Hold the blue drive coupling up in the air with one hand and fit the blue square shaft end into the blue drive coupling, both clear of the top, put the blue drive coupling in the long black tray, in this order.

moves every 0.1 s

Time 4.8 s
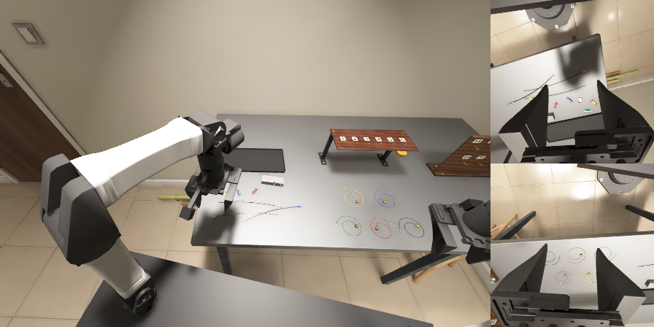C548 R625629291501600500402501521075 L479629323500600500402500521075

R500500500500500500487 L500500500500500500489
R496500503500497500500 L502501507500498499500
R490501508500493500483 L505504517500495498482
R482502514500488500500 L509509527500491497500
R475503519500484500486 L511515534501488495489
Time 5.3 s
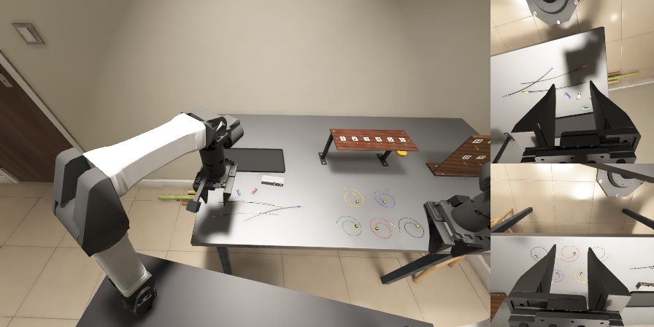C548 R622630293501600500401501513049 L481631329502600500401502515052

R472504522500481500500 L513520539501486494500
R472506524500479500487 L515524543501485494489
R471507524500478500500 L516528544500484494500
R472508524500479500500 L515532542500484493500
R471509524500479499500 L514535540500484493500
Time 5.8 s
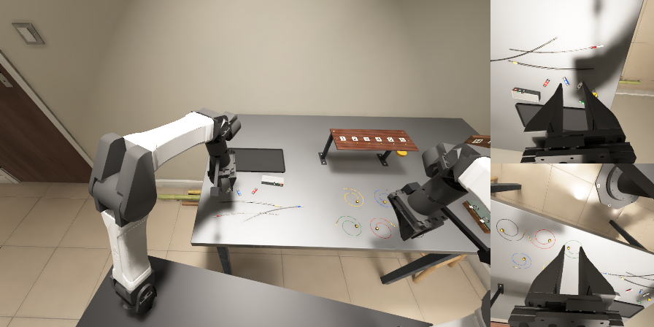C548 R607633305500600501403500477022 L488644350513599503402513489030

R472510524500479499500 L513537538501484493500
R471511524499479500500 L511538535501485494500
R471511525499479500500 L510539532501485494500
R471511525500479500500 L508537525500487495500
R470511523500479500500 L505530517500490496500
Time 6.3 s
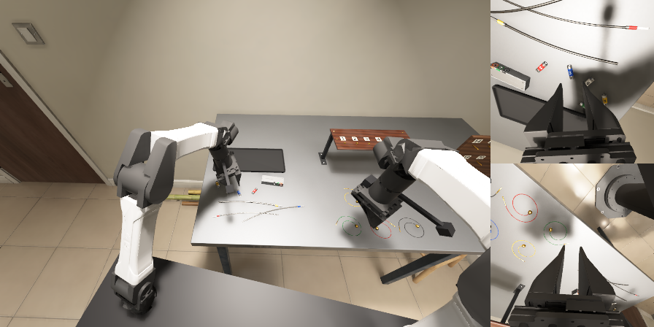C548 R595638316500600500414500449022 L493660363520598508408522468030

R470512522500479500500 L503520510500494497500
R471512522500479500500
R472512522500479500500
R472513523500479500500
R471514523500479500500
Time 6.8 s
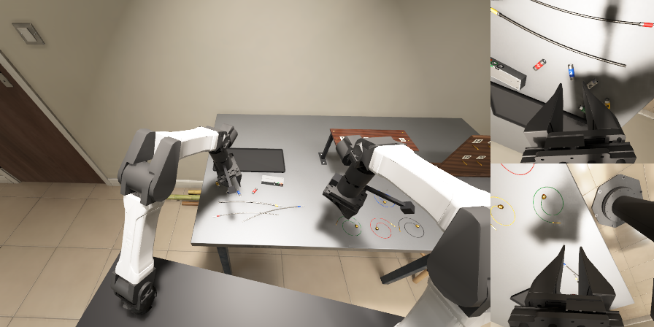C548 R580644327500600500439500421022 L493665366522597510410524464030

R471515523500479500500
R471515523500479499500
R471516523500479500500
R471517523500479500500
R471518522500479500500
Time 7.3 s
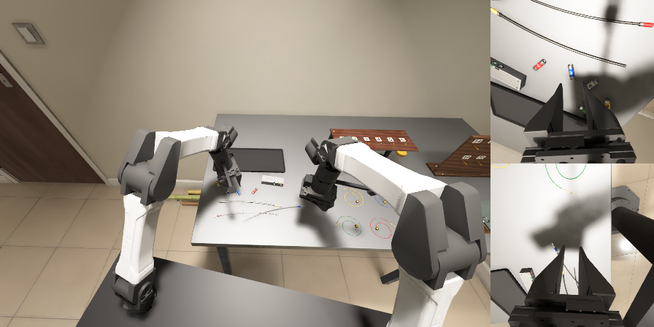C548 R567651337500600500468500405022 L493665366522597510410524464030

R472519522500479500500
R473520522500479500500
R475522522500479500500
R476523520500479500500
R480522517500481500500
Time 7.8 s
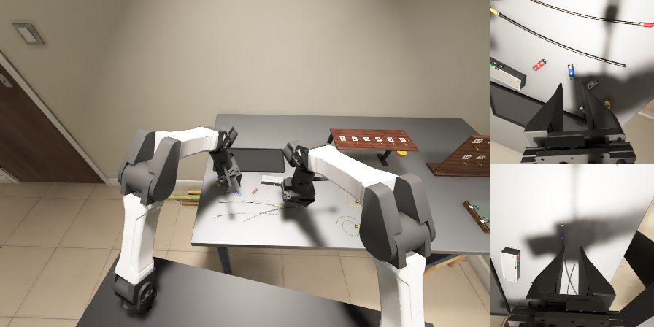C548 R555661347500600500501500400022 L493665366522597510410524464030

R485518512500485500500
R491513508500490500500
R496507504
hold
hold
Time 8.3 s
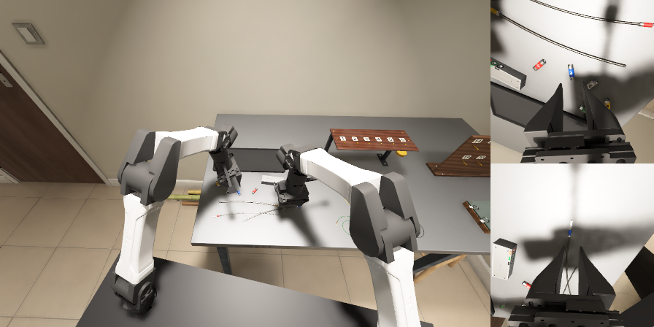C548 R552665349500600500513500401022 L493665366522597510410524464030

R501509502505502497496 L503509501500498499494
R503517502510503495500 L506518502
R504520501511504494500 L506521502500498499500
R503518501509503495500 L505519501500498499500
R501514501 L503515500
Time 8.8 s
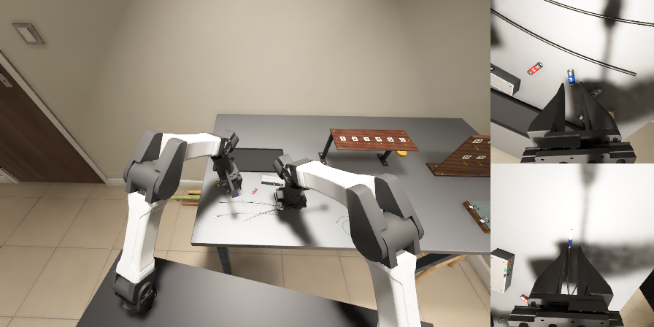C548 R553672350507599512509511401018 L495672367523597510411525461024

R501509501 L502512501
R500505501 L502507501500500499500
hold
R501501500 L501501499
hold
R501501500501500500496 L500501499499500500497
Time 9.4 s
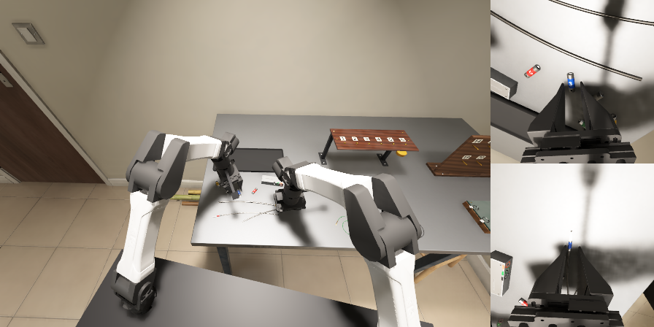C548 R553674350507599513509512401018 L496674367523597511411526461024

R503502502502500499500 L501503499
R504503503503499499500 L502504499500499500500
R503502503503499500496 L502503499500499499496
hold
R502502503501500499497 L502503500500500500496
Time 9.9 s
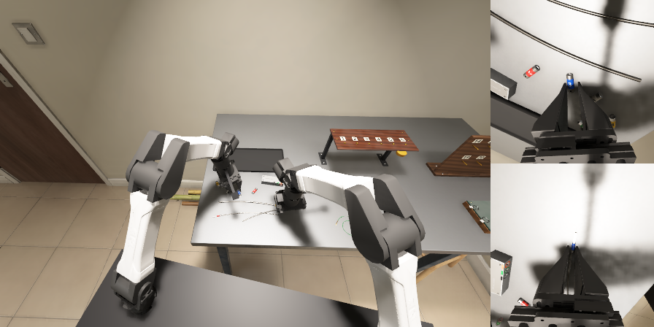C548 R554675350507599515509514401010 L496675367523597511412526461017

hold
R501501504501500500497 L502502501500499499496
R501501503
L502502500500500499497
R500501502501499500506
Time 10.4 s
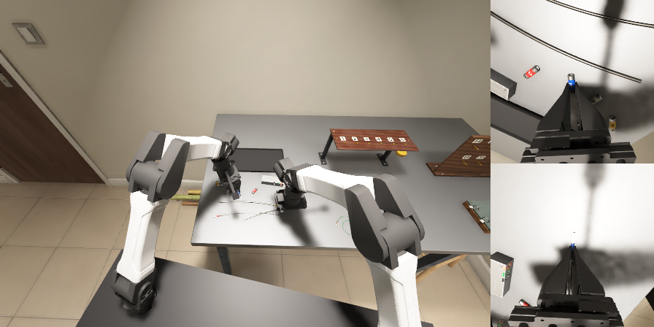C548 R554675351508599515509514401003 L496675367523597510412526461009

R500501501
hold
hold
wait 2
R500489500 L502493500500501498500
R500474500 L501483499500503495500
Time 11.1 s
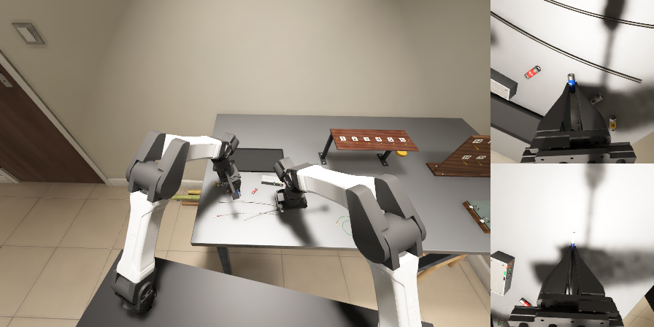C548 R554672351508598516509515402004 L496674366524596510412526461009

R498456501 L500471498500506491500
R494444501 L500464497500509488500
R492438499 L499462496500510486500
R491437496 L498462495500511485500
R490445495503496503500 L497462493500511485500
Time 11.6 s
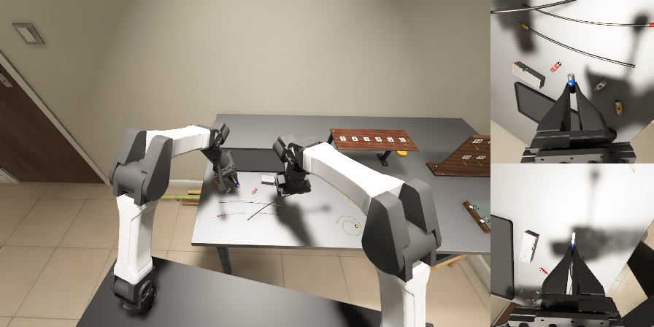C548 R551647350507598516510516402004 L495658365544589505414544474009

R488454496506492508500 L496461492501511484500
R486463496509489511500 L495461490501511484500
R484468495510487512500 L495462488500512484500
R483471495510486513500 L495464485500511485500
R481472495511486513500 L496467484500511485500
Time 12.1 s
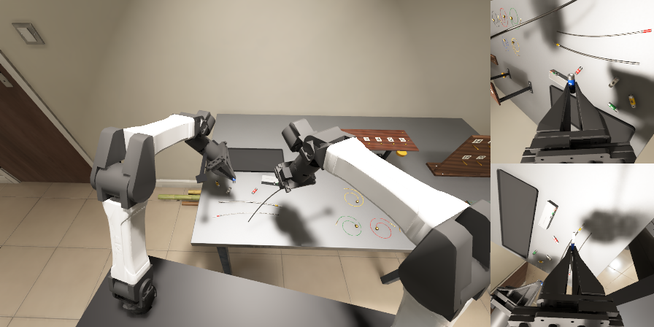C548 R544630348485594529524532408004 L493641359565576496424564489009

R477474494511486513500 L498474483500509487500
R475476494511486513500 L499482484500507490500
R473479493511486513500 L500490489
R471481492511486513500
R469484492511486514500
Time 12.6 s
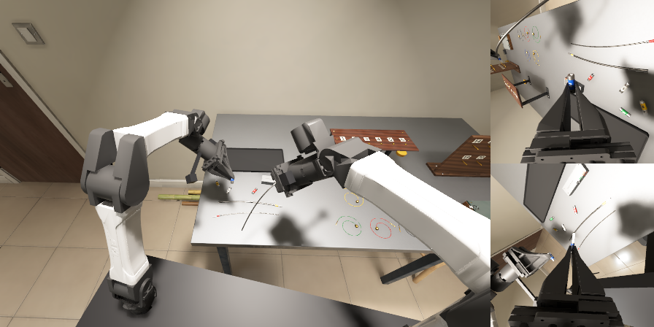C548 R532620345458582539534554423004 L492635354572569490431572494009

R467487492511486513500 L500500499500501499500
R466491492511486513500
R465494492512486513500 L501499499
R466498491512486513500
R467501490511485514500
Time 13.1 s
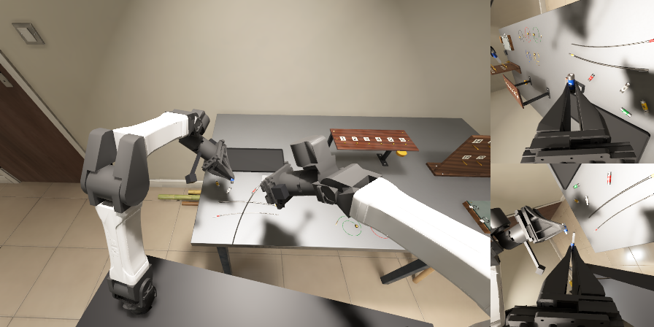C548 R516618341434564540535573442004 L492635354572568490431572495009

R467505491511485514500
R467507492511486513500
R468509492512486513500
R469510493512486513500
R470514494511486513500
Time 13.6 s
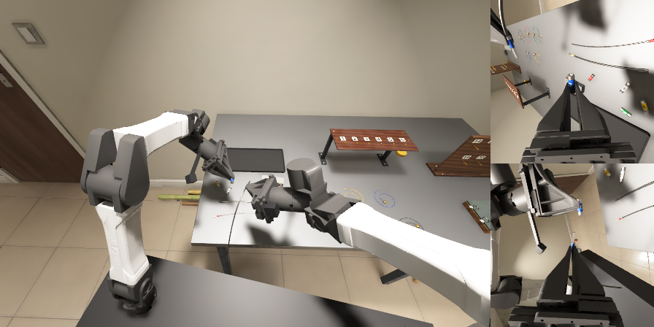C548 R501622338414541532529589464004 L492635354572568490431572495009

R471516495511486514500
R473519497511485514500
R475520499511486513500
R481519500510488511500
R489515502508491508500
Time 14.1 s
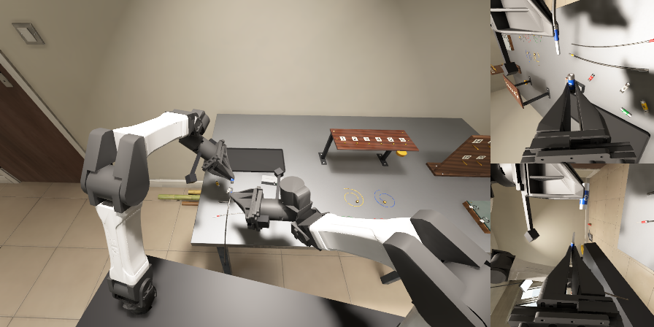C548 R491631337403518518515597483004 L492635354572568490431572495009

R495509501505494505500
R498504501502497502500
R499501500
hold
hold
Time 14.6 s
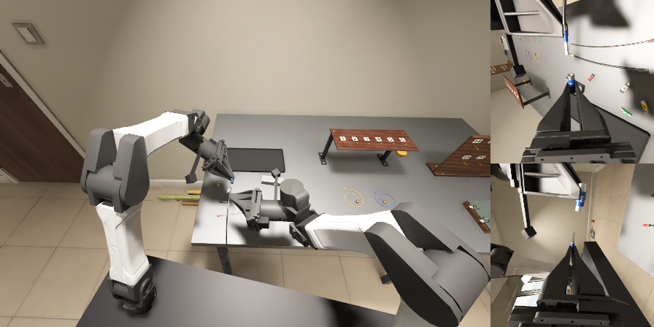C548 R490633337402515515513598486004 L492635354572568490431572495009

hold
hold
hold
hold
hold
hold
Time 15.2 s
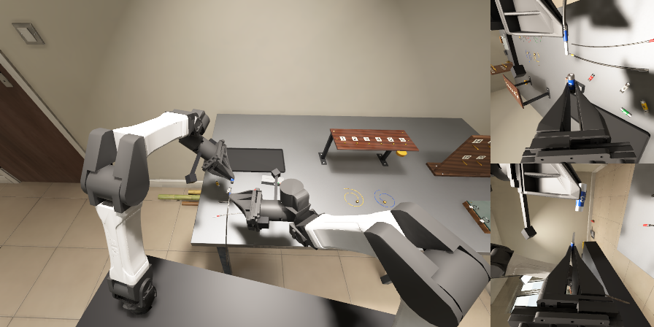C548 R490632337402515515513598486004 L492635354572568490431572495009

R501501506
R502503512500499500500
R503504515500498500500
R503504513
R502502509
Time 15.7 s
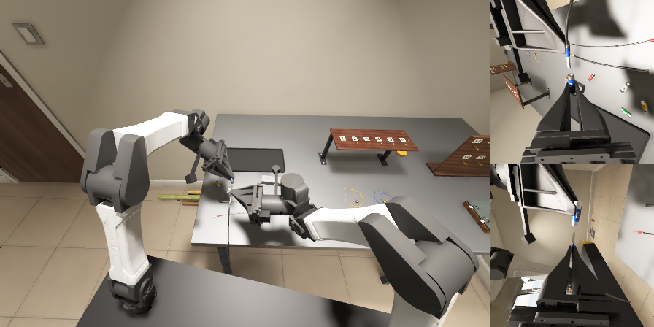C548 R491634342402515513513598487004 L492635354572568490431572495009

R501501504500499499500
hold
hold
hold
R497498500501499500500
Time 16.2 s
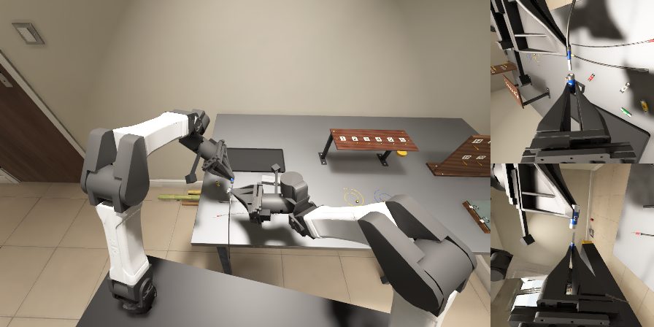C548 R491634343402516512514598486004 L492635354572568490431572495009

R495498499
R497498500
R498499500500499500500
R499500500
hold
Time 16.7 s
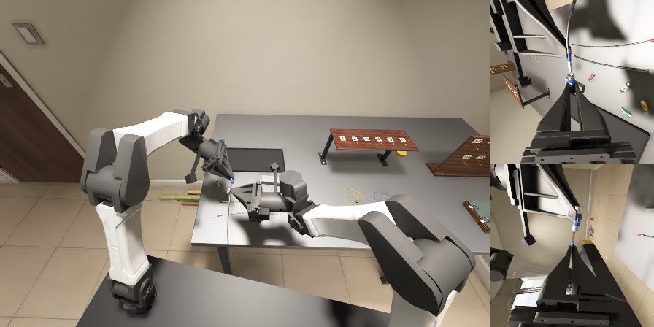C548 R490634343402516512514598487004 L492635354572568490431572495009

hold
R501500502
R502501504500500500500
R502501505500501500500 L500500499
R502502506 L500500499499500499500
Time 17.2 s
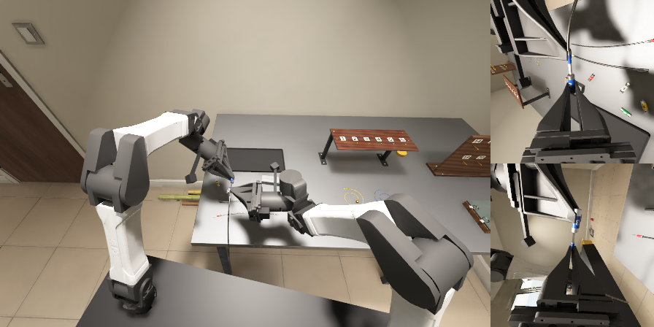C548 R490634345402516512514598487004 L492635354572568490431572495009

R502501505
hold
hold
hold
R502500506501502500500 L501499495498500500500
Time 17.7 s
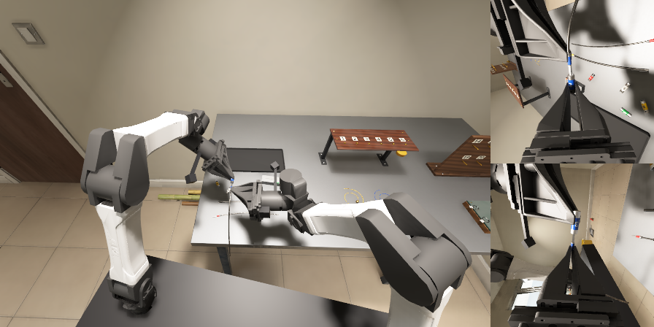C548 R491634345402516512514598487004 L492635354572568490431572495009

R504500510501504500500 L501498492496501500500
R505499513502505500500 L500498490495501500500
R507499515502506499500 L500497487493501500500
R508500517502508499500 L500496483491501500500
R510500520503509499500 L500495480489501500500
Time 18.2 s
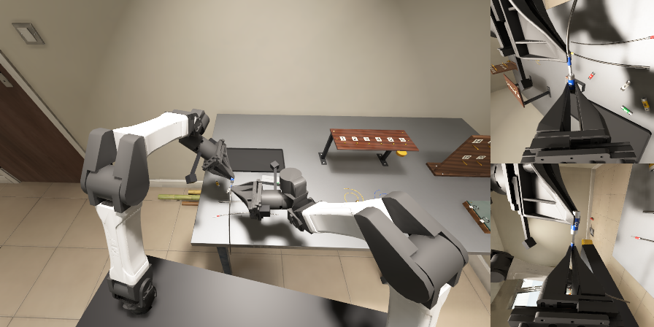C548 R491635347402516512514598487004 L493635354572568490431572496009

R511499523503511499500 L501495477487501500500
R513498526503512499500 L501494473486501500500
L500493472485501500500
R512497524504513498500
R512497524
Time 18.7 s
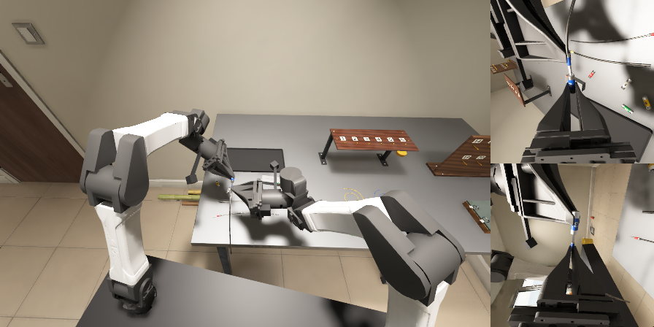C548 R491635347402516511514598486004 L493635355573568491431573497009

hold
hold
R510497522505513496500 L500493475485501500500
R508497519506512494500 L500493477487501500500
R507498516506511492500 L500493479488500500500
R506498513506510492500 L500494481489500500500
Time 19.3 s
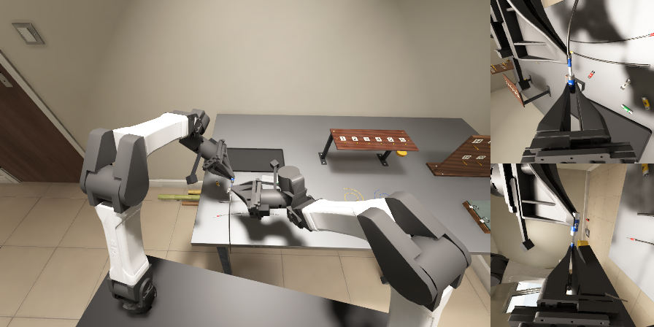C548 R491635347403521514520597488004 L493635354572569491431572496009

R506497513506509494500
L499495484
R506497513
R506497513 L500494484
hold
R507497514 L500495483
R509497517504509498500 L500495481489501499500
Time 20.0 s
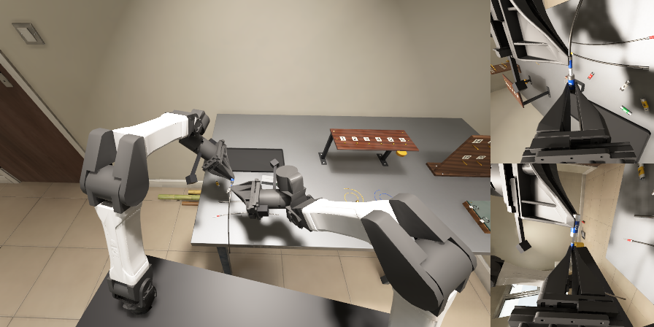C548 R491635347404524515523597489004 L493635354572569491431572496009

R511496521504510498500 L500495478488501499500
R512496524505511498500 L501494476486501499500
R514494527506512498500 L501493473485501500500
R515493529507513498500 L500492470483502500500
R516493530507514498500 L500492467482502500500
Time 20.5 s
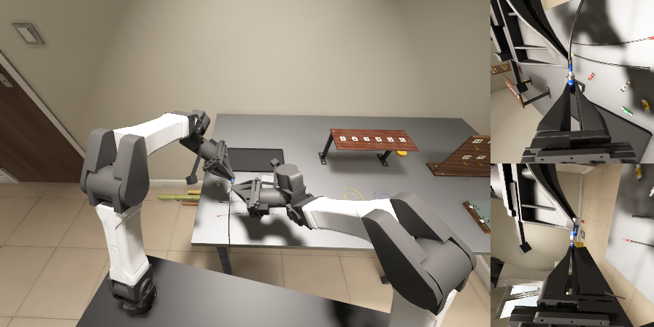C548 R492636349404525515524596488004 L493635353572568490431572496009

hold
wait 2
R511492521507511499500 L498491476485500500500
R507493515506508500500 L498492482489500500500
R503494509505505500500 L498493488492500500500
R499496503503502500500 L498495494495499500500
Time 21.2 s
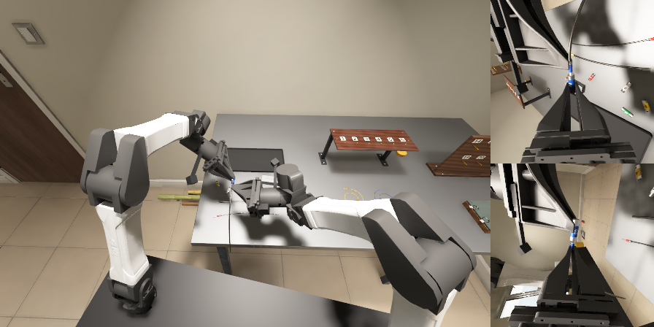C548 R492635348404525515523597489004 L493635354572568490431572496009

R496497498502500500500 L498496500498499500500
R494499493501498500500 L499497504501499499500
R496500495500498500500 L499497504501499499500
hold
R498500496 L500498504
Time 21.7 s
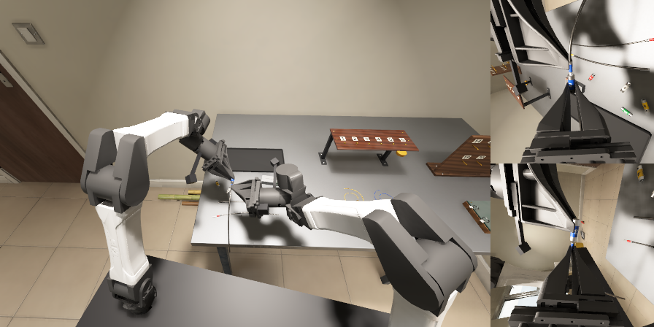C548 R490634347404524513523597489004 L492635354572569491431572496009

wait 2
R500501499500499500500 L501499502500499499500
R501501501501500500522 L501499500499499499500
R501500501 L500499499
R500500500
R499500500500500500500 L501499500
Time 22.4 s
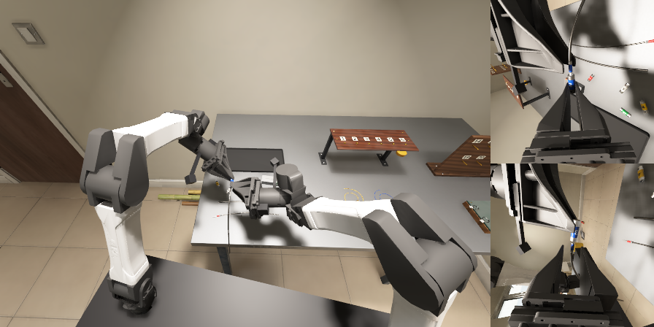C548 R490635347404524514523597490026 L492635354572568490431572495009

R501500499
R512497498500501501500
R524494494499501503500 L501498501
R539490493499502504500 L500498506500496500500
R546489493498502505500 L500497513500492500500
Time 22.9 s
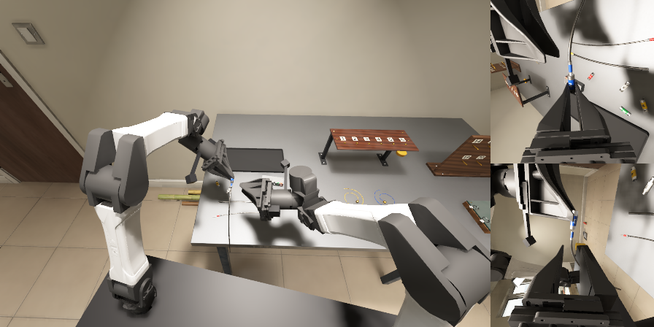C548 R498633346404522515520597489026 L492635355572568492431572494009

R543490493498502504500 L499497522500486501500
R534492494499502503500 L498497528500482502500
R521495496 L497497531501479502500
L497497531501479502500
R502499499500500501500 L497498531501479502500
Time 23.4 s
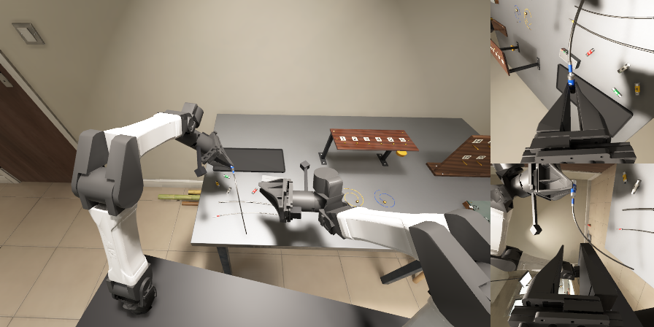C548 R512630344403518518516598486026 L491634369569571515434570474009

L497498531500479502500
L497498532500478502500
L497498532500478503500
L497498531500478503500
L497497531500478502500
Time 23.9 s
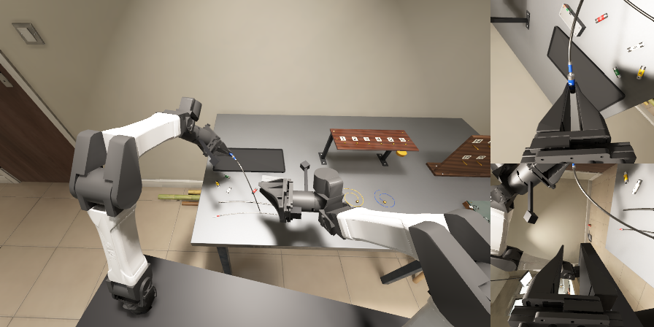C548 R512630344403518518515598487026 L490633382558574535442567455009

L498497531500479502500
L498498531499479502500
L498499530499479502500
L497498529499478502500
L498497529499479502500
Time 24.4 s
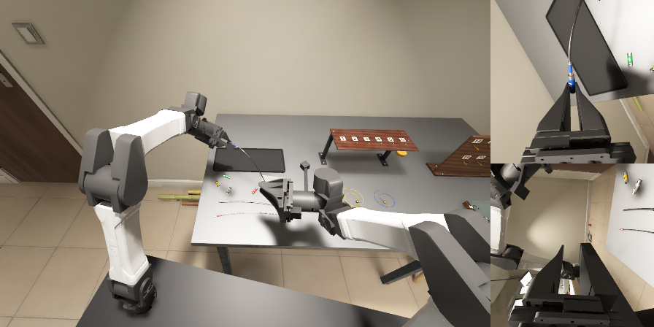C548 R512630344403518518515598487026 L488633395540576551458564436009

L499496529499479502500
L500497529499479502500
L500498529498479502500
L499501529497479502500
L497508529496479502500
